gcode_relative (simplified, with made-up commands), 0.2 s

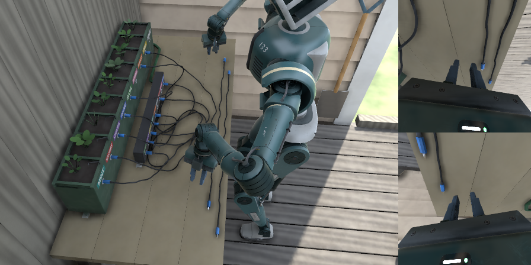R 325 -399 900, 8 -30 -95, 94 35 -3, 26. L 312 351 890, 13 28 -95, -95 33 -3, 26. Base. Camera 214 1028 1961, 8 -64 -76, -99 -12 -1

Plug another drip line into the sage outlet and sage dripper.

T1 G91 G1 X-27.6 Y-11.6 Z-11.8 A0.1 B-0.4 C-7.8 S26.4
T2 G91 G1 X-18.4 Y24.3 Z-8.3 A0.3 B0.3 C7.8 S26.4
